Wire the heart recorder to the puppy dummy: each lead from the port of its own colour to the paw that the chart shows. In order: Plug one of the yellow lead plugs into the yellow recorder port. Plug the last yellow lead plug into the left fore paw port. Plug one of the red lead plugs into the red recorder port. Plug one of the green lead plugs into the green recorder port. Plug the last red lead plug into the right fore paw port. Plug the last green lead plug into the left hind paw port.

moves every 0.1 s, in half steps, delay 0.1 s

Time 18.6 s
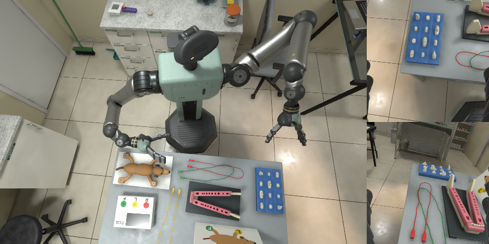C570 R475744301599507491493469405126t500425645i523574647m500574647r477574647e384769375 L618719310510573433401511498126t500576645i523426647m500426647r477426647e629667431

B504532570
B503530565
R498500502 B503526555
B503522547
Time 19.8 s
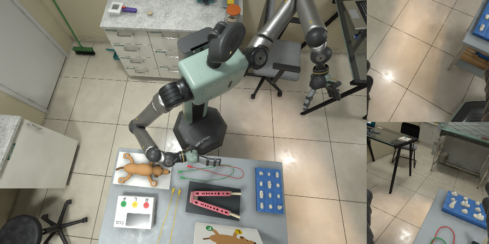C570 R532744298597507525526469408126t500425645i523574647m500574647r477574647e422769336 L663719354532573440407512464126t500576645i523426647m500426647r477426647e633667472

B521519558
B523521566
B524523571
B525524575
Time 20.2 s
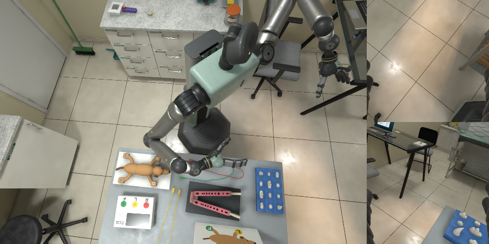C570 R565744297590507543543469415126t500425645i523574647m500574647r477574647e449769314 L683719377543573447416511447126t500576645i523426647m500426647r477426647e630667487

B526525577
B526525578
B525524575
B524522569
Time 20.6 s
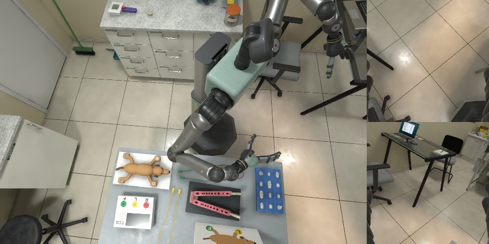C570 R602744304578507562561469427126t500425645i523574647m500574647r477574647e485769294 L699719410554574458430511429126t500576645i523426647m500426647r477426647e622667505

B522520564
B519518556
B515514545
B512511535
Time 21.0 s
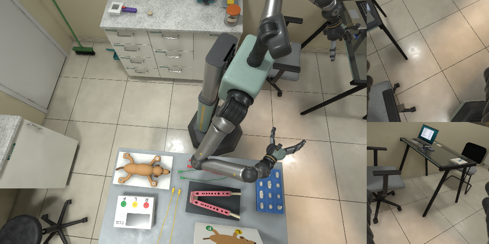C570 R628744316566507575573469439126t500425645i523574647m500574647r477574647e514769285 L706719436560573468443511419126t500576645i523426647m500426647r477426647e613667516

B508507524
B504503511
hold
hold
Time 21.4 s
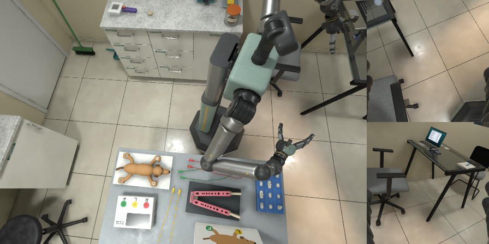C570 R635744319563507578575469442126t500425645i523574647m500574647r477574647e522769284 L706719443561573471447511416126t500576645i523426647m500426647r477426647e611667519

hold
hold
hold
Ri500501499r500501499
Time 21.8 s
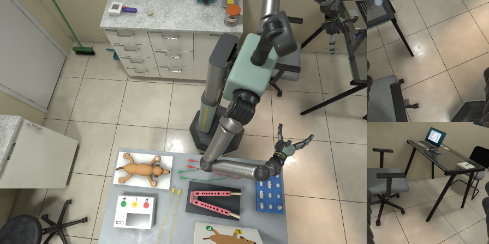C570 R634744319563507577575469442126t500425645i523574647m500574647r477574647e522769284 L706719443561573471447511416126t500576645i523426647m500426647r477426647e611667519

Ri500508497r500508497
Ri500517492r500517492
Ri500524486r500524486
Ri500519487r500519487
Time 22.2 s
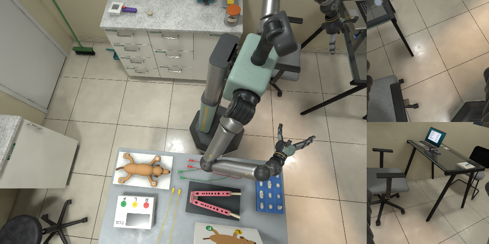C570 R634744319563507577575469442126t500425645i523589640m500574647r477589640e522769284 L706719442561573471447511416126t500576645i523426647m500426647r477426647e611667519

Ri500514489r500514489
hold
hold
hold
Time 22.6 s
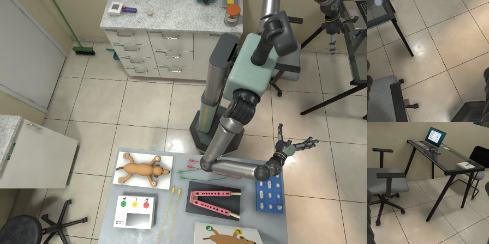C570 R634744319563507577575469442126t500424645i523602629m500574647r477602629e522769284 L706719443561573471447511416126t500576645i523426647m500426647r477426647e611667519

R493500488488496497500t500503500m500498500
R488500475476492492500t500506500m500494500
R482500461465486488500t500509500m500491500
R479498453453482485500t500510500m500490500
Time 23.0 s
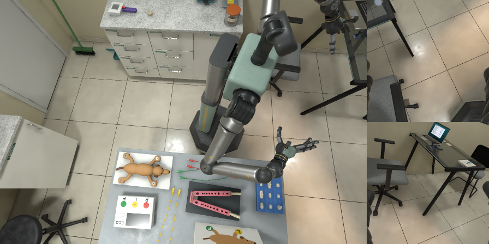C570 R632745314559516579576457452120t500430645i523602629m500568647r477602629e522761277 L706719443561573471447511416126t500576645i523426647m500426647r477426647e611667519

R475494452447476485500t500510500m500489500
R471492456447468487500t500508500m500489500e497362420
R468492462447462487500t500507499m500489499e499342426
R466496470451458489500t500506499m500489499
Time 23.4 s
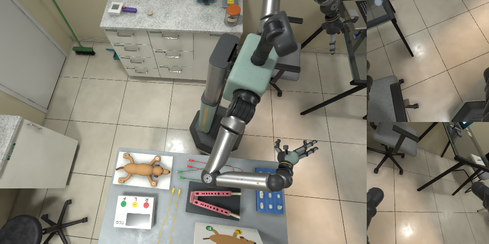C570 R625744303542545579576436497094t500441645i523602629m500553647r477602629e522734260 L706719442561573471447511416126t500576645i523426647m500426647r477426647e611667519

R460500473456454491500t500506500m500489500
R454504473460450493500t500507500m500489500
R446512474466446498500t500508500m500489500
R434520472470444500500t500509500m500488500e536348500
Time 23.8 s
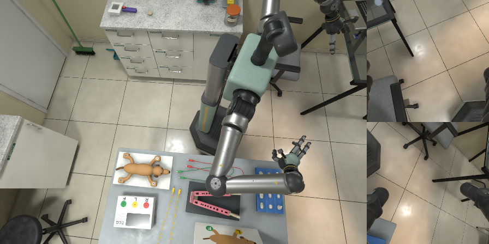C570 R614747296514566574566438543074t500448645i523602629m500540646r477602629e526703254 L706719442561573471447511416126t500576645i523426647m500426647r477426647e611667519

R422528467480444499500t500509500m500488500e535356514
R410532460490446499500t500509500m500488500e536358526
R401534454498452498500t500509500m500488500e540362539
R395536449505460492500t500509500m500488500e541384541
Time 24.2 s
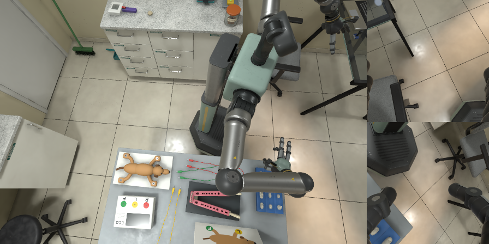C570 R594754287489570571544440567051t500457645i523602629m500526647r477602629e534673259 L706719442561573471447511416126t500576645i523426647m500426647r477426647e611667519

R393534449511468485500t500509500m500495500e528424532
R391534447513472479500t500511500m500495500e521458519
R389534445512476473500t500512500
R387536443510478467500t500512500
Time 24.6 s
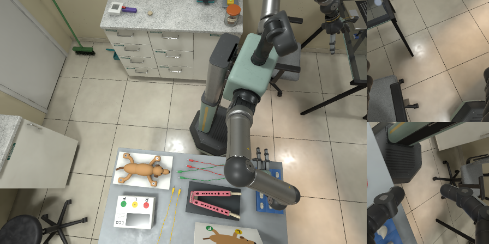C570 R573760277487566574523429567036t500467645i523602629m500521647r477602629e537662265 L706719442561573471447511416126t500576645i523426647m500426647r477426647e611667519

R385536443507478460500m500499500
R385538445503476456500t500506498i500498502m500490497r500498502
R385538447497474454500t500502499i500501500m500499500r500501500
R385538449495472456500t500504500m500501501
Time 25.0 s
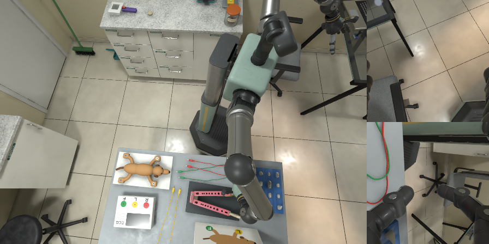C570 R549768265496567574488426566022t500476644i523602630m500515645r477602630e537660266 L706719442561573471447511416126t500576645i523426647m500426647r477426647e611667519

R383538450491468455500t500505499i500499501m500496499r500499501
R387536453489466455500t500500501i500499500m500503501r500499500
R385536455489462457500t500499500m500502500r500501499
R383536456487458459500t500501501i500502498
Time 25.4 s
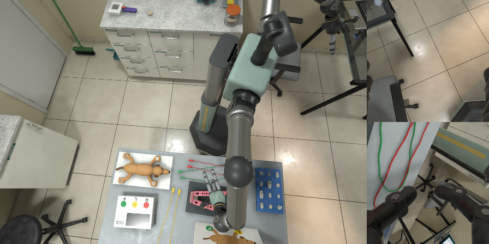C570 R524776254502572569449441562022t500477645i523599632m500517646r477600632e536664263 L706719442561573471447511416126t500576645i523426647m500426647r477426647e611667519

R382536458484454461500i500502498
R386534459484450461500m500501500r500503497
R390534463486446463500t500501500
R394534465488444465500
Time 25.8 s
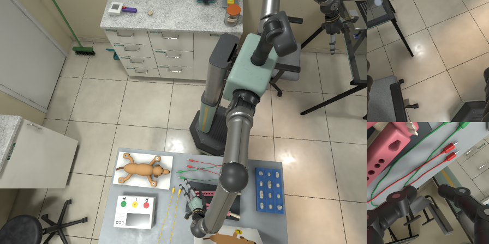C570 R499783245500579562416467542023t500479645i523598633m500519646r477601631e533673260 L706719442561573471447511416126t500576645i523426647m500426647r477426647e611667519

R402534468490444469500i500503498r500503497
R412532468490442471500
R424530473492446473500i500504496
R437526480495452478500i500503497
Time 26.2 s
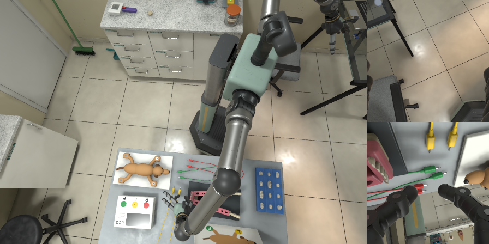C570 R479789237493583555401489504023t500479645i523600631m500519646r477600631e529683257 L706719442561573471447511416126t500576645i523426647m500426647r477426647e611667519

R453522485497460482500
R467516490497470488500
R482508495496484494500
R496502502498496498500
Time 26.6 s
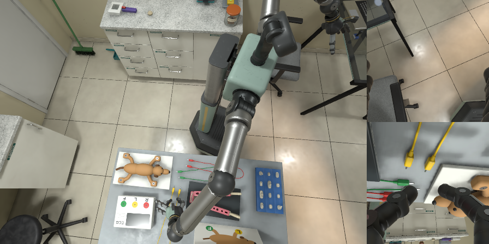C570 R471793235489585552402499482023t500479645i523602629m500519646r477600631e526688257 L706719442561573471447511416126t500576645i523426647m500426647r477426647e611667519

hold
hold
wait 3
R500496502
hold
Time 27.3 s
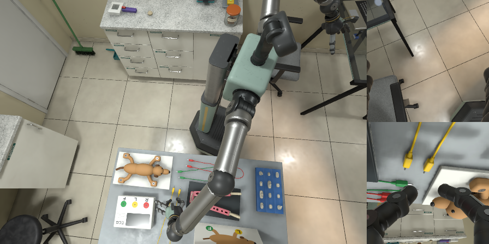C570 R471793235490585552402499482023t500479645i523602629m500519646r477600631e526688257 L706719442561573471447511416126t500576645i523426647m500426647r477426647e611667519

hold
hold
R497518514
R492540528
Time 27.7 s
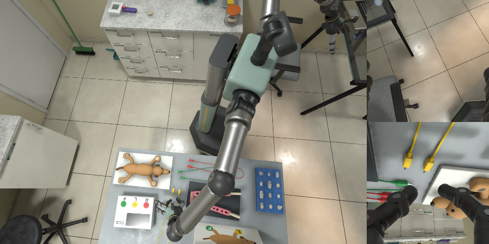C570 R471795236490585552402499482023t500479645i523602629m500519646r477600631e526689257 L706719442561573471447511416126t500576645i523426647m500426647r477426647e611667519

R489554539500498500500
R491556544
R493554542
R494546534
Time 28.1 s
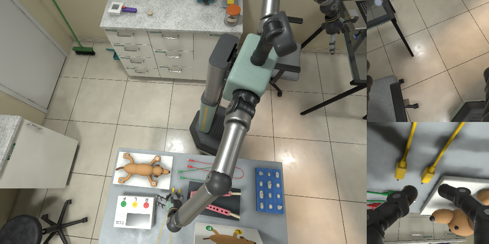C570 R469806244489585552402499481023t500479645i523602629m500519646r477600631e524694257 L706719442561573471447511416126t500576645i523426647m500426647r477426647e611667519

R494538526
R495528516
R496512506
hold
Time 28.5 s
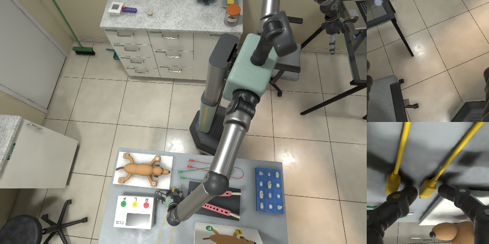C570 R468812247489585552402499481023t500479645i523602629m500519646r477600631e522697257 L706719442561573471447511416126t500576645i523426647m500426647r477426647e611667519

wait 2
Rt500502500m500499500r500502498
Rt500505500m500495500
hold
Rt500505500m500495500r500503497
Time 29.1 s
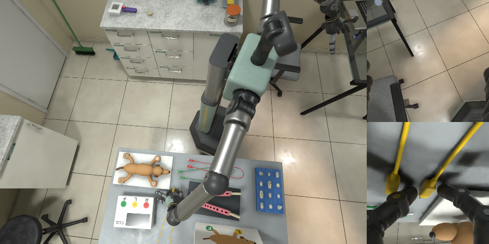C570 R468812247489585552402499481018t500480645i523602629m500516646r477599632e522697257 L706719443561573471447511416126t500576645i523426647m500426647r477426647e611667519

Rt500506500m500495500
Rm500495500
Rt500506500m500495500
Rt500505498m500494498r500503497
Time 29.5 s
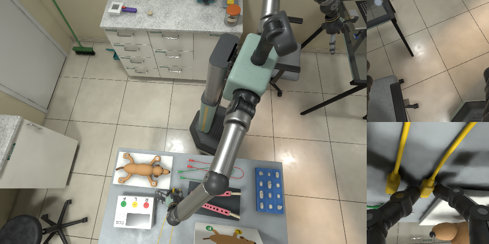C570 R468812247489585552402499481012t500483646i523602629m500513647r477599632e522697257 L706719443561573471447511416126t500576645i523426647m500426647r477426647e611667519

Rt500514494i500496504m500481491r500501499
Rt500522489i500494505m500470482r500498502
R498502502t500524488i500494505m500468480r500495504
R498488502i500494505m500468480r500494504
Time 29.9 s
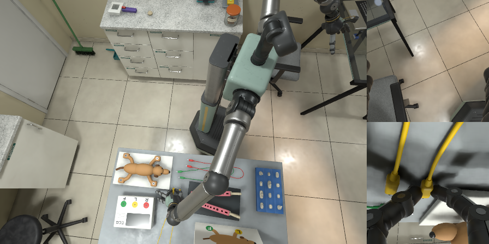C570 R468812247489585552402499481007t500485644i523597634m500510645r477596635e522697257 L706719442561573471447511416126t500576645i523426647m500426647r477426647e611667519

R498468498i500494505r500494504
R499448492t500518492i500493505m500475487r500494504
R499438488t500512496i500493505m500484493r500493504
R499448488t500510496m500486494r500493504
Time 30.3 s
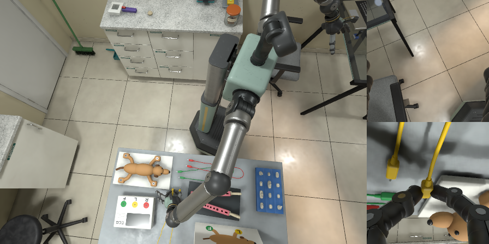C570 R467801245489585552402499481008t500485645i523590639m500510646r477587641e524691257 L706719442561573471447511416126t500576645i523426647m500426647r477426647e611667519

R497460488i500496503r500494504
R497478492i500498501r500494503
R498490498
Ri500501499r500499500
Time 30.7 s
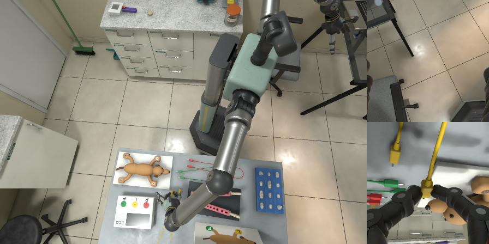C570 R467797243489585552402499481008t500485645i523585642m500510646r477581644e525688257 L706719442561573471447511416126t500576645i523426647m500426647r477426647e611667519

Rr500498501
hold
R500488504490504505500
R496478504479512511500
R490466501467518518500e498426526
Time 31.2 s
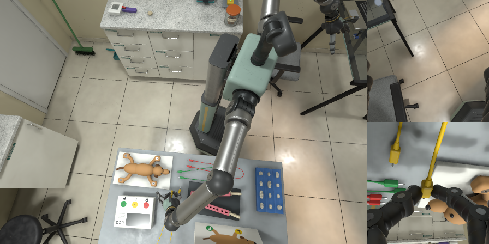C570 R467796243488587548402495483008t500485645i523584643m500510646r477579645e525682259 L706719442561573471447511416126t500576645i523426647m500426647r477426647e611667519

R482462501458522523500
R470458498452524525500
R456460495448526527500
R444460490448528527500
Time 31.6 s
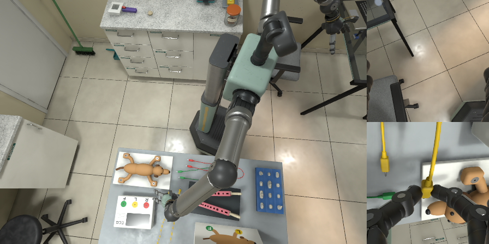C570 R461788243478595522403476505008t500485645i523584643m500510646r477579645e525666267 L706719442561573471447511416126t500576645i523426647m500426647r477426647e611667519

R435462488450528527500
R427466485450526527500
R419468485448526527500t500512495m500484493
R411470482448526529500t500515493m500480490
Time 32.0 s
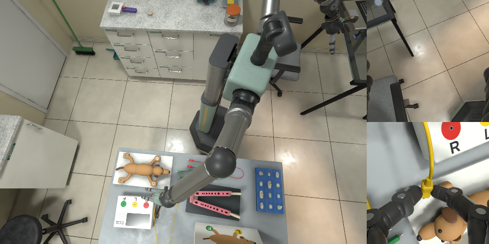C570 R446781239459591492413464535008t500485645i523584643m500510646r477579645e521659273 L706719442561573471447511416126t500576645i523426647m500426647r477426647e611667519

R405474480448528529500t500517492m500477488
R401482478448528529500t500519491m500474486e460528503
R405490478450526529500t500521490m500471483e458542497
R413504480452524527500t500523488m500468480
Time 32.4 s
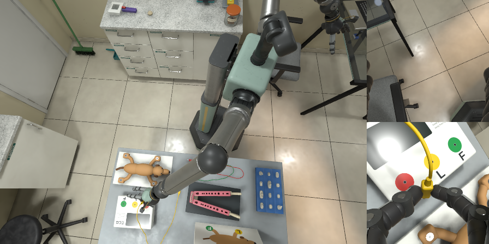C570 R425776235438573471432467565007t500485644i523584643m500510646r477579645e512665274 L706719443561573471447511416126t500576645i523426647m500426647r477426647e611667519

R431520486458522523500
R457530489469516518500
R480532495479512513500t500522489
R494520500490506507500t500520490m500471483r500499500
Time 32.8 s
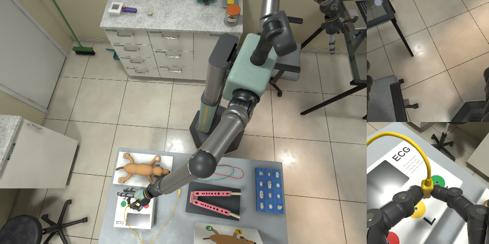C570 R412780232424553464446478581007t500486644i523584643m500510646r477579645e508678270 L705719442561573471447511416126t500576645i523426647m500426647r477426647e611667519

R500506500t500518492m500474486
Rt500512495i500503498m500482492r500498501
Rt500510496i500504498m500485493
Rr500499500
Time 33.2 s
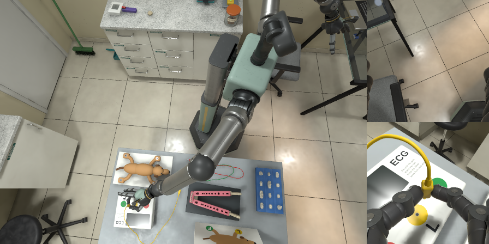C570 R411781231422550463448479583007t500485644i523584643m500511646r477578645e508680270 L706719442561573471447511416126t500576645i523426647m500426647r477426647e611667519

Rm500485493
R502500500
hold
hold
hold
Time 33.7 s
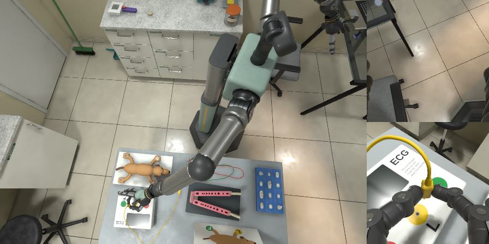C570 R411782231422551464448479583008t500485644i523588641m500511646r477577645e508680270 L706719442561573471447511416126t500576645i523426647m500426647r477426647e611667519

R512512503496500500500
R520526503492500499500
R518532503
R510530503
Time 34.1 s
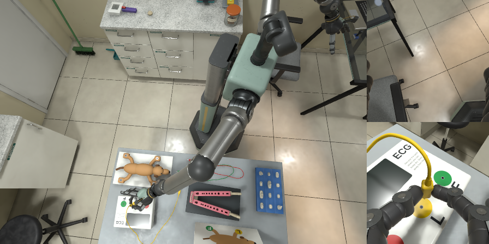C570 R414786231422550462448482583008t500485644i523588641m500511646r477577645e507683269 L706719442561573471447511416126t500576645i523426647m500426647r477426647e611667519

R506526502
R502522502
R500520502
R500520502498500500500e496520498
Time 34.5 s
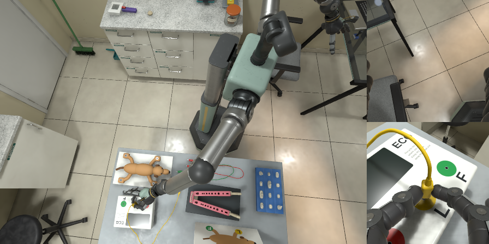C570 R415792231422549462448482583008t500485644i523588641m500511646r477577645e508688267 L706719442561573471447511416126t500576645i523426647m500426647r477426647e611667519

R502512502t500511495m500482492r500501500
Rt500513494m500479490
R500504500t500516493m500476487
Rt500518492m500473485
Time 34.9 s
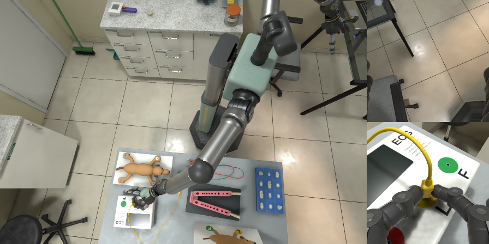C570 R415793231422549461448482583007t500486644i523588641m500511646r477578645e507689267 L706719443561573471447511416126t500576645i523426647m500426647r477426647e611667519

R500506502t500521490m500468481
R500514502t500522489m500467480
R498524500e509528487
R498532500e513540481
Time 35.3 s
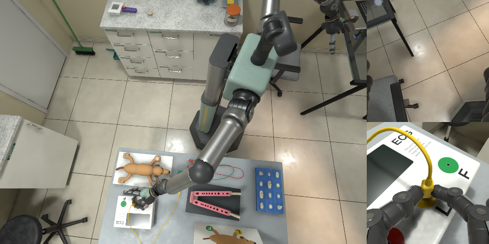C570 R415794231421548461448483583006t500486644i523588641m500511646r477578645e508691266 L706719443561573471447511416126t500576645i523426647m500426647r477426647e611667519

R498538500e515542481
R496534500
R498530502
hold
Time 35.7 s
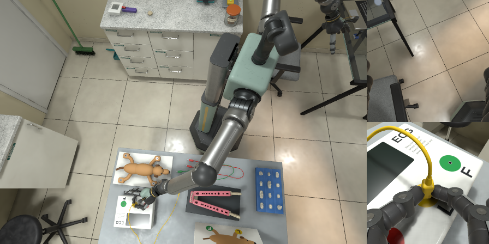C570 R415795231421547460448483583006t500487644i523588641m500511645r477578645e510694264 L707719443561574471447511416126t500576645i523426647m500426647r477426647e611667519

R498530502504502496500
hold
hold
R500510502
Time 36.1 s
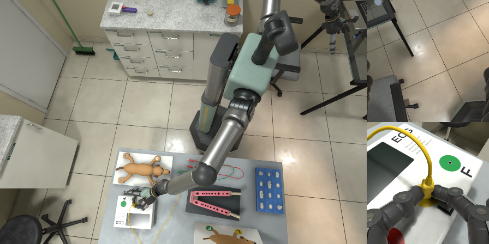C570 R415795231421547461448482584006t500487644i523588641m500511646r477578645e510694264 L707719443561574471447511416126t500576645i523426647m500426647r477426647e611667519

R502494500e508482499
R500492500e510486497
hold
Rt500519491m500470483
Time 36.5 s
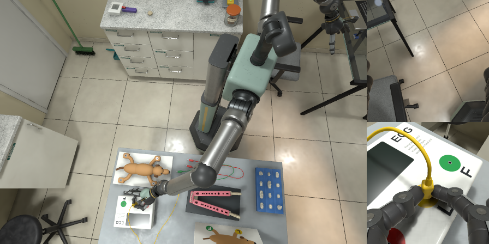C570 R415795231422549462448482584006t500487644i523588641m500511646r477578645e511692264 L705719442561573471447511416126t500576645i523426647m500426647r477426647e611667519

Rt500521489m500467480
Rt500517492m500474486
R500498502t500506498m500491496
R500502502t500499500m500500501
Rm500501500
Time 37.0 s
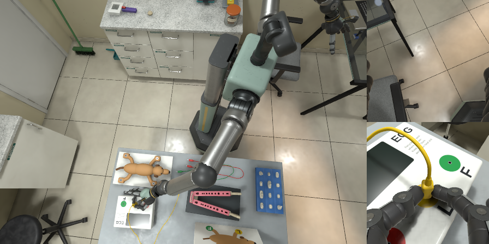C570 R415795231422549462448482584008t500486644i523588641m500511646r477578645e511692264 L706719442561573471447511416126t500576645i523426647m500426647r477426647e611667519

Rt500499500
R502502502m500500499
R506498504t500497499m500502499
R521484511t500494500i500505497m500506500r500508496
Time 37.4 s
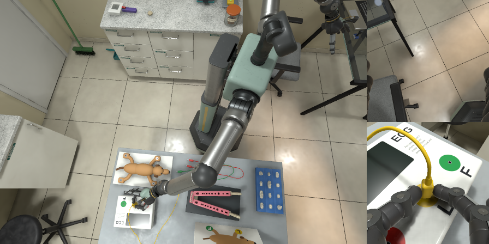C570 R415795231422549462448482584012t500484644i523588641m500513646r477578645e511692264 L706719442561573471447511416126t500576645i523426647m500426647r477426647e611667519

R537466518500500498500t500493500i500508494m500507500r500514492
R548454525511496491500t500496501i500510492m500505501r500514492
R558452526521492481500t500499501i500507495r500513491
R555460518534488470500i500507495r500512492
